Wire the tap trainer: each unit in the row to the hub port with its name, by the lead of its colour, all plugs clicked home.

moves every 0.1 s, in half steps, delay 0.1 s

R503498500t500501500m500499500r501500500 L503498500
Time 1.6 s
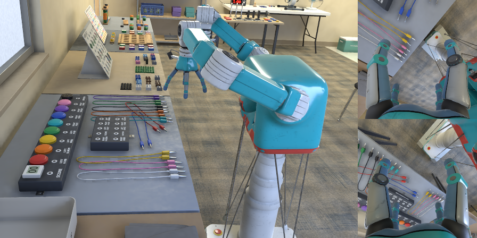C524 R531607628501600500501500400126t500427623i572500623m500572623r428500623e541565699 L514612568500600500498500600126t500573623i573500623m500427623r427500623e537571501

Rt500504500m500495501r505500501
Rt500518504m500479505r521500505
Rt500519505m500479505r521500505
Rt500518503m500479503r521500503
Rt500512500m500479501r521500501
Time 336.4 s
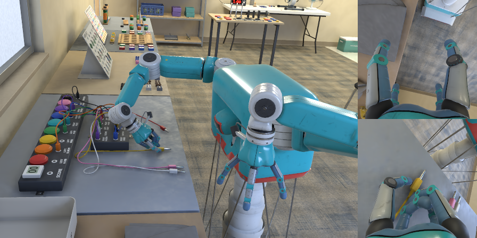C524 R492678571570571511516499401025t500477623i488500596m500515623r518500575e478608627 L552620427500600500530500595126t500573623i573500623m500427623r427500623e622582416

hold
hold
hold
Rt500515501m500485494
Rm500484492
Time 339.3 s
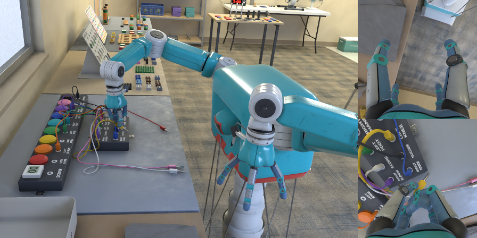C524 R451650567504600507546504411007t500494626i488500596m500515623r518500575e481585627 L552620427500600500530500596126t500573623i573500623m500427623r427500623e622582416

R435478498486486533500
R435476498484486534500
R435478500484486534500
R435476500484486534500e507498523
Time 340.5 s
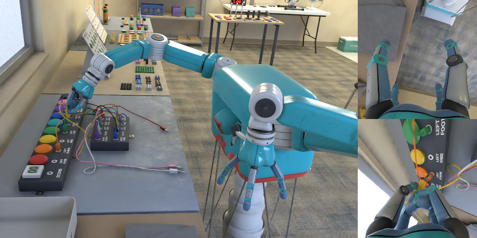C524 R405640564445575463566512426007t500494626i488500596m500515623r518500575e482590638 L552620427500600500530500596126t500573623i573500623m500427623r427500623e622582416

R480572501494498508500e493538495
R500554506e498520501
R505528512e502510509
R505514512e502508509
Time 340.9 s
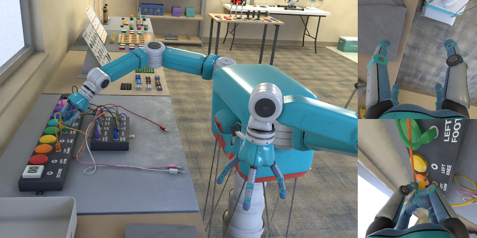C524 R400652564442570458567512427007t500494626i488500596m500515623r518500575e481599637 L552620427500600500530500595126t500573623i573500623m500427623r427500623e622581416

R504504507e501508507
Re501502504 Le500498500
R503500500
hold
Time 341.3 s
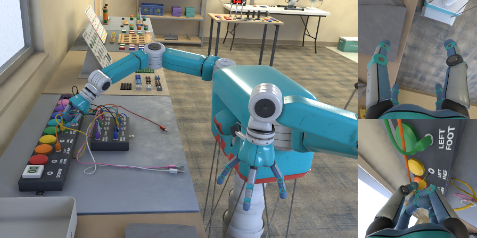C524 R401653566442570458567512427007t500494626i488500596m500515623r518500575e481600639 L552620427500600500530500595126t500573623i573500623m500427623r427500623e622582416

hold
hold
R501496502
hold
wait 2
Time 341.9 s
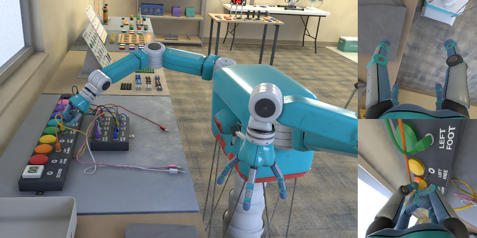C524 R401654566442570458567512427007t500494626i488500596m500515623r518500575e481600639 L552620427500600500530500595126t500573623i573500623m500427623r427500623e622582416

R498504501499500496500
R497510500496500493500
R497512497498500494500
R498510494
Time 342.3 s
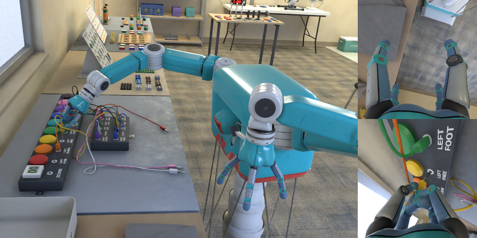C524 R400656566444571457568509427007t500494626i488500596m500515623r518500575e481601638 L552620427500600500530500596126t500573623i573500623m500427623r427500623e622582416

R498508491
R499506493
R500508497
R501510502
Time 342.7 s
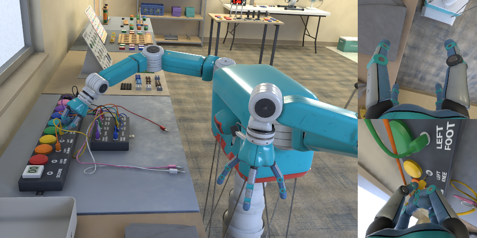C524 R400658564445571457568509427007t500494626i488500596m500515623r518500575e480603636 L552620427500600500530500596126t500573623i573500623m500427623r427500623e622582416

R503508503
R501504502
hold
hold
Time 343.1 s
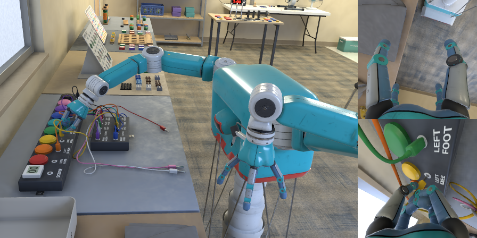C524 R400660564445571457568509427007t500494626i488500596m500515623r518500575e480604636 L552620427500600500530500596126t500573623i573500623m500427623r427500623e622582416

hold
R501502504
R501508507
R500510503
R497514497
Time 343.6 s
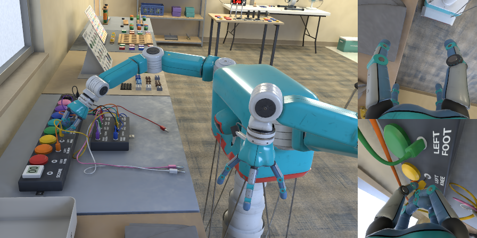C524 R400660565444571457568509427007t500494626i488500596m500515622r518500575e480604637 L552620427500600500530500596126t500573623i573500623m500427623r427500623e622582416

R498518494
R500520497
R502520506
R505520512
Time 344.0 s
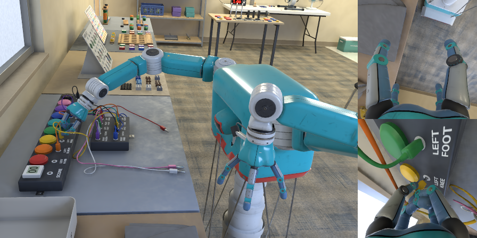C524 R399662564444571457568509427007t500494626i488500596m500515622r518500575e480606636 L552620427500600500530500595126t500573623i573500623m500427623r427500623e622582416

R503522510
R501526507
R500530503
R500534500
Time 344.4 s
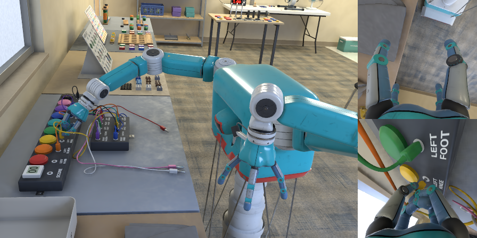C524 R399663564444570456568509427007t500494625i488500596m500515622r518500575e480606637 L552620427500600500530500596126t500573623i573500623m500427623r427500623e622582416

R500538500
R503540503
R501538504
R501530504
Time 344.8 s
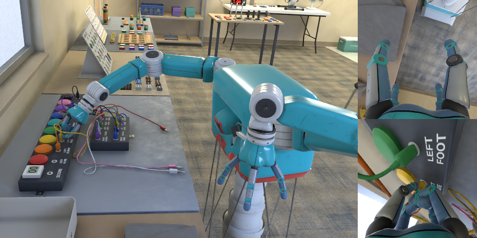C524 R399666564444570456568509427007t500494625i488500596m500515622r518500575e480608636 L552620427500600500530500595126t500573623i573500623m500427623r427500623e622582416

R501530504
R501528504
R501516504
R501502504
R501502504
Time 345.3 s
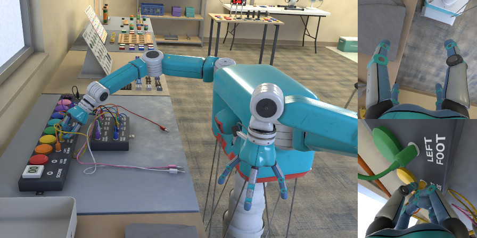C524 R399665564444570456568509427007t500494625i488500596m500515622r518500575e480608636 L552620427500600500530500596126t500573623i573500623m500427623r427500623e622582416

hold
hold
Rt500482506m500500502
Rt500477505
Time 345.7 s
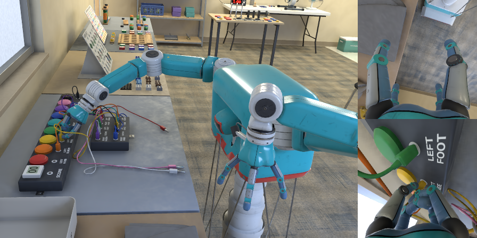C524 R399665564444571457568509427007t500494626i488500596m500515622r518500575e480608636 L552620427500600500530500596126t500573623i573500623m500427623r427500623e622582416

Rt500484502
R497500503500500500500t500483500m500498501
Rt500484499m500495499
Rt500489499m500492497
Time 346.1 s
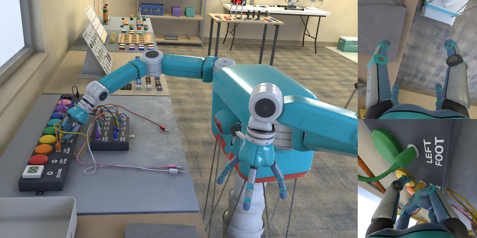C524 R400666565445571457568509427033t500471629i488500596m500518625r518500575e480608636 L552620427500600500530500595126t500573623i573500623m500427623r427500623e622582416

Rt500497499m500491495
Rt500503498m500493495
R500496503t500505498
Rt500502499m500493495
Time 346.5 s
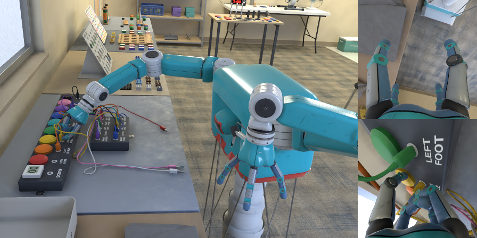C524 R400666564445571457568508427037t500466628i488500596m500516624r518500575e480608636 L552620427500600500530500595126t500573623i573500623m500427623r427500623e622582416

Rt500498501m500492495
Rt500497501m500491495
R504490505m500490496
R524468516m500489497e509470529
R546440526e518448553
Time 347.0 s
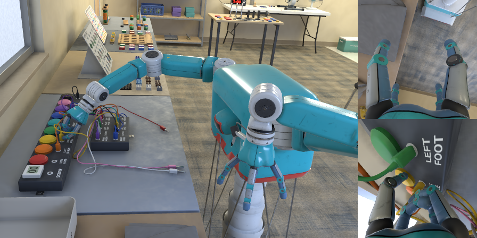C524 R400666564445571457568508427036t500465628i488500596m500515622r518500575e480608636 L552620427500600500530500596126t500573623i573500623m500427623r427500623e622582416

R556418529503504497500t500501500m500494500e525436555 Le500500500
R555410524506510492500t500505498m500504502e526438543
R545412522508516488500t500507497m500508503e520434520
R539434524512524480500t500507497e513446502
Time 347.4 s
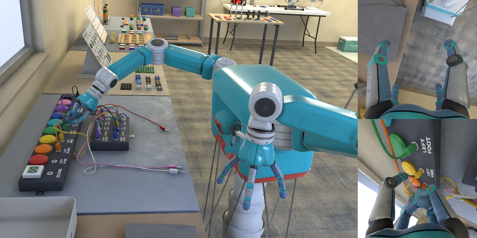C524 R410651570445573461565509425027t500467628i488500596m500507621r518500575e484595646 L552619427500600500530500596126t500573623i573500623m500427623r427500623e622582416

R538454526512526477500t500506497m500505501
R540472529512526477500t500505497
R541488533512528477500
R543496532511528475500
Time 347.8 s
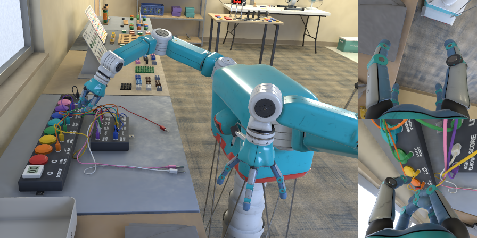C524 R418641577451584477552507415025t500475624i488500596m500514623r518500575e487586647 L552620427500600500530500596126t500573623i573500623m500427623r427500623e622582416

R542504530508528475500
R540506534508528475500
R540506534505528475500
R540506534505526475500
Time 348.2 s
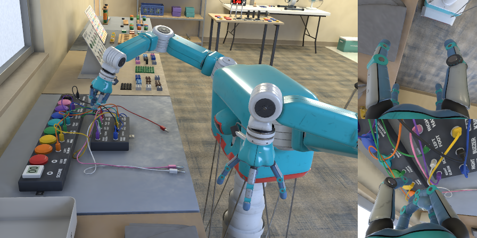C524 R427642584464593493534506406024t500477622i488500596m500515623r518500575e488583647 L552620427500600500530500595126t500573623i573500623m500427623r427500623e622582416

R540508534505526475500e505494506
R540508534502528475500e506492508
R540506534499528474500
R541508536499528474500
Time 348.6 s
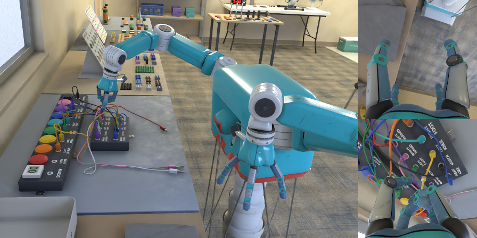C524 R436644592481598502515504401024t500477622i488500596m500515623r518500575e489582649 L552620427500600500530500595126t500573623i573500623m500427623r427500623e622582416

R540508537499528474500
R540508537496528474500
R538508536496528474500
R541508536495526475500
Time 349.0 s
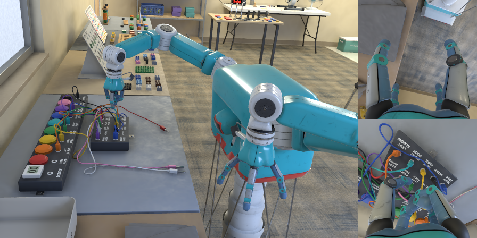C524 R444646600500600503494503400024t500477622i488500596m500515623r518500575e491583654 L552620427500600500530500595126t500573623i573500623m500427623r427500623e622582416

R540508537493526477500
R540508537492528475500
R540508537492528475500
R540508537491528477500
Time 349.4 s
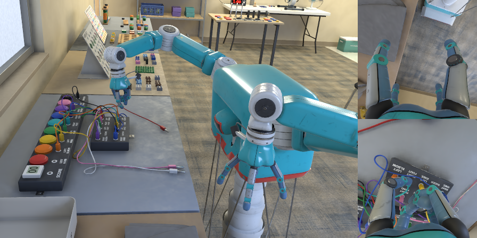C524 R453648608519598497474501403024t500477622i488500596m500515623r518500575e495585660 L552620427500600500530500596126t500573623i573500623m500427623r427500623e622582416

R541510539489528478500e530504535
R541510539488526479500
R541508539488526479500
R541508539488528479500
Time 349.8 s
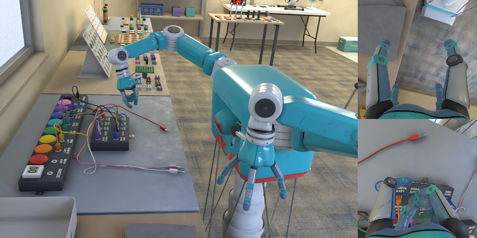C524 R462651616533593484455500411024t500477622i488500596m500515623r518500575e501586668 L552620427500600500530500596126t500573623i573500623m500427623r427500623e622582416

R541510539485528479500
R541510539483528480500
R542512540483528480500
R544516539483528483500
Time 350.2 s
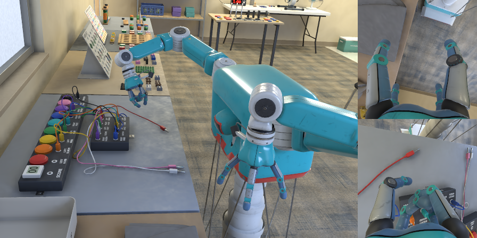C524 R470653624542585467438500422024t500477622i488500596m500515623r518500575e509589676 L552620427500600500530500596126t500573623i573500623m500427623r427500623e622582416

R549528540481526484500
R551542538483524486500
R542558525488518489500
R529562509492510494500
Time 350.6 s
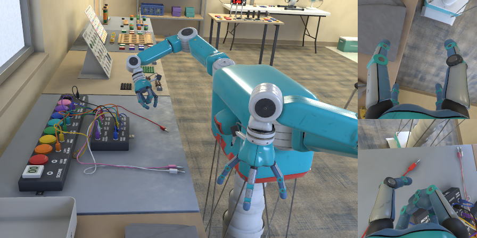C524 R480659632543574448423500436024t500477622i488500596m500515623r518500575e519590684 L552620427500600500530500596126t500573623i573500623m500427623r427500623e622582416

R517544501
R507518502
R503504500
hold
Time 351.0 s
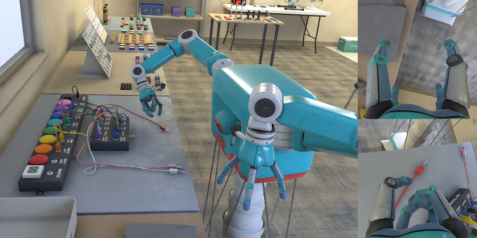C524 R484669634543570443420500439024t500477622i488500596m500515623r518500575e520593684 L552620427500600500530500595126t500573623i573500623m500427623r427500623e622582416

hold
hold
R516506479500502500500
R532516457
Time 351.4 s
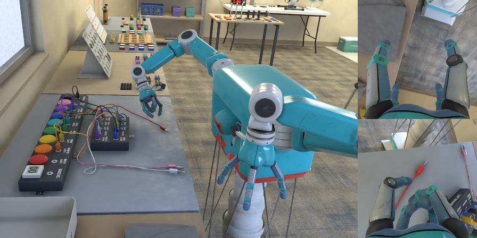C524 R484669633543571444420500440024t500477622i488500596m500515623r518500575e520593684 L552620427500600500530500596126t500573623i573500623m500427623r427500623e622582416

R540522448502504499500e499496498
R535520452
R522518468500502500500
R509518489
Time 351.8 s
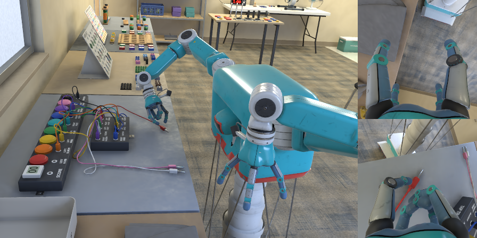C524 R492674623542571443419501441024t500477622i488500596m500515623r518500575e520593684 L552620427500600500530500596126t500573623i573500623m500427623r427500623e622582416

R502516499
R500512500
R500508500
R500506500
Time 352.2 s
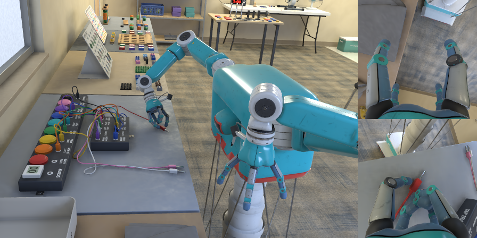C524 R493677622542571443419501442024t500477622i488500596m500515623r518500575e519594684 L552620427500600500530500595126t500573623i573500623m500427623r427500623e622582416

R500504500
hold
R501498502
hold
Rt500509500m500490499
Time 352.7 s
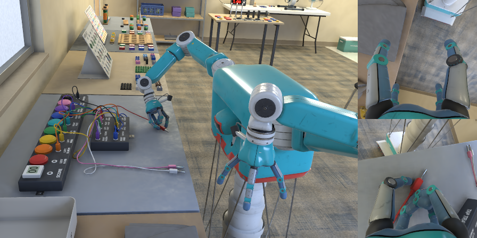C524 R493678622542571443419501442024t500477622i488500596m500515623r518500575e518595684 L552620427500600500530500596126t500573623i573500623m500427623r427500623e622582416

Rt500515501m500484492
Rt500515500m500483491
Rt500517497m500485490
Rt500523490m500483488
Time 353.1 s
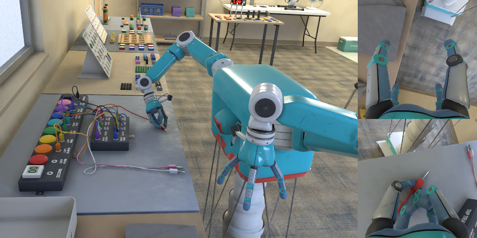C524 R493678623542571443419501441008t500485626i488500596m500507621r518500575e518595684 L552620427500600500530500596126t500573623i573500623m500427623r427500623e622582416

Rt500529483
Rt500529483
Rt500529483
hold
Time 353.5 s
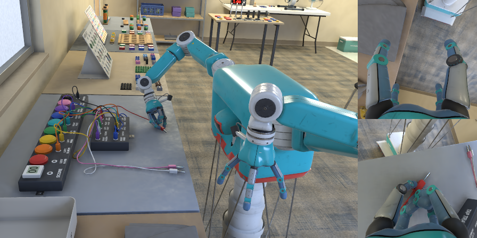C524 R493678623542571443419501441007t500491625i488500596m500512622r518500575e518595684 L552620427500600500530500596126t500573623i573500623m500427623r427500623e622582416

Rt500522487
hold
hold
R497468497
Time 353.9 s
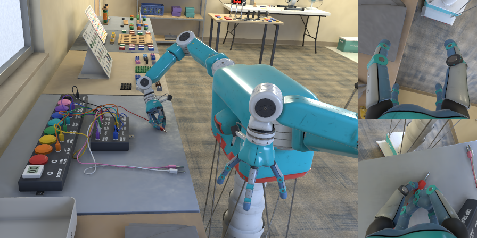C524 R493678623542571443419501442008t500493625i488500596m500515623r518500575e518595684 L552620427500600500530500596126t500573623i573500623m500427623r427500623e622582416

R494436492501500502500
R479418476507494505500
R464422457512490508500
R448442442516484513500
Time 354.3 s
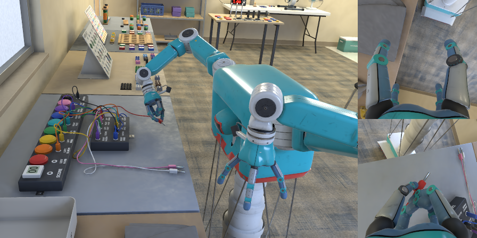C524 R489665619541573446420500439008t500493626i488500596m500515623r518500575e520591684 L552620427500600500530500596126t500573623i573500623m500427623r427500623e622582416

R443462436520480517500
R443472436521478519500e425490446
R446476436522478520500e428484440
R448478439521480522500e434482435
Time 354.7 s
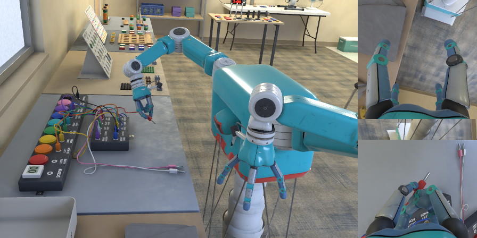C524 R478658606538585464430501428008t500494626i488500596m500515624r518500575e508589676 L552620427500600500530500596126t500573623i573500623m500427623r427500623e622582416

R448478439521480522500
R450480441521478522500
R448478439519478523500
R450478441518478524500
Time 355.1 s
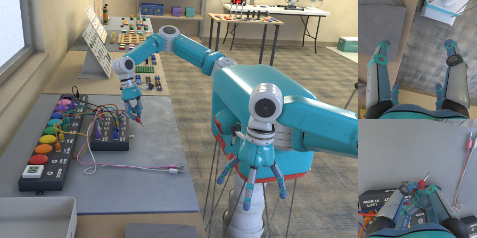C524 R466654593528595483443502418008t500494626i488500596m500515624r518500575e495586661 L552620427500600500530500596126t500573623i573500623m500427623r427500623e622582416

R450478441516478525500
R451480439515480524500
R451480439515480524500e472480421
R450480441515478527500
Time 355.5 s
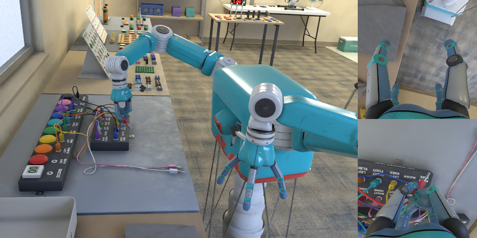C524 R455651580512599498456503410008t500494626i488500596m500515624r518500575e487583644 L552620427500600500530500596126t500573623i573500623m500427623r427500623e622582416

R451480442515478527500
R452482444515478527500
R451480442513478528500
R451480442512480529500
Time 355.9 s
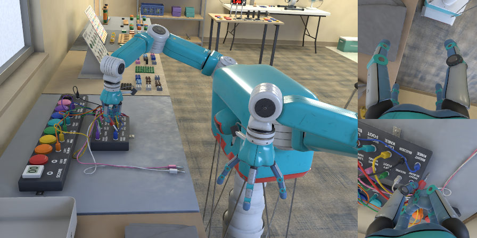C524 R444647568491599509471506405008t500494626i488500596m500515624r518500575e483580628 L552620427500600500530500595126t500573623i573500623m500427623r427500623e622582416

R451480442509480529500
R451480442509478529500e501492436
R451482442509478529500
R450480441507478530500
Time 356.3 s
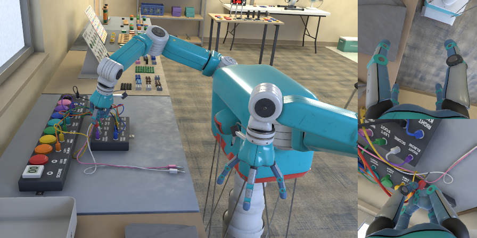C524 R433643555469594512485508401008t500494626i488500596m500515624r518500575e482578613 L552620427500600500530500596126t500573623i573500623m500427623r427500623e622582416

R449482443505480530500
R449480443505480530500
R449480443505478530500
R448482442503478531500
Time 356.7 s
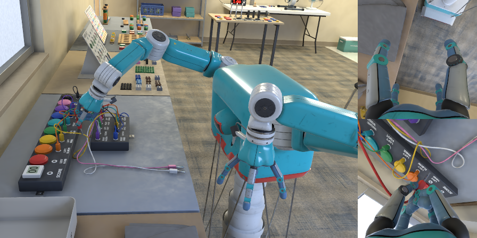C524 R421639542448585509498510400008t500494626i488500596m500515624r518500575e483580601 L552620427500600500530500596126t500573623i573500623m500427623r427500623e622582416

R445488442502480530500
R444510440501484526500e508538438
R449536443500488521500
R469558463500492513500
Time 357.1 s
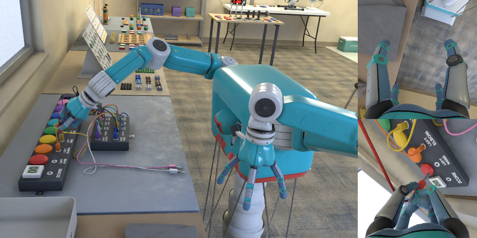C524 R409640529431572502510511401008t500494626i488500596m500515624r518500575e484586590 L552620427500600500530500596126t500573623i573500623m500427623r427500623e622582416

R490570488
R503554503
R511528507
R511510507
